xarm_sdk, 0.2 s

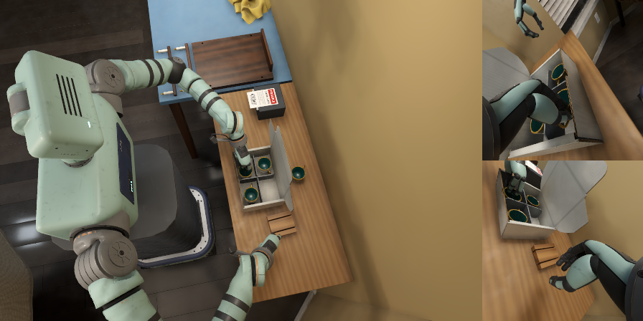R 439 -250 134, 0 0 -100, 82 58 0, 21, tips 13 22 104, 18 56 105, 3 56 105. L 418 60 50, 0 0 -100, -34 94 0, 0, tips 12 -31 105, 17 -43 106, 4 -46 105. Base. Camera 340 -316 1127, 7 34 -94, 98 -19 0
right.set_servo_cartesian([438.9, -250.1, 133.8, -180.0, -0.3, 125.1])
right.set_gripper_position(224)
right.move_thumb(13.0, 22.5, 104.2)
right.move_index(18.0, 56.2, 104.9)
right.move_middle(2.9, 56.4, 104.6)
left.set_servo_cartesian([418.2, 59.6, 50.4, -180.0, 0.0, -160.2])
left.set_gripper_position(3)
left.move_thumb(12.1, -31.5, 104.6)
left.move_index(17.2, -42.8, 105.6)
left.move_middle(3.9, -45.9, 105.2)
base.move(0.0, 0.0, 0.0)

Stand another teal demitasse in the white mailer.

right.set_servo_cartesian([439.1, -250.2, 133.7, -180.0, -0.3, 125.1])
right.set_gripper_position(225)
right.move_thumb(13.0, 22.3, 104.3)
right.move_index(18.0, 56.3, 104.9)
right.move_middle(3.0, 56.5, 104.6)
left.set_servo_cartesian([418.3, 60.2, 49.1, -180.0, 0.0, -160.2])
left.set_gripper_position(0)
left.move_thumb(15.4, -45.4, 99.6)
left.move_index(17.6, -37.9, 102.6)
left.move_middle(3.3, -42.4, 103.3)
base.move(-0.1, 0.0, 0.0)
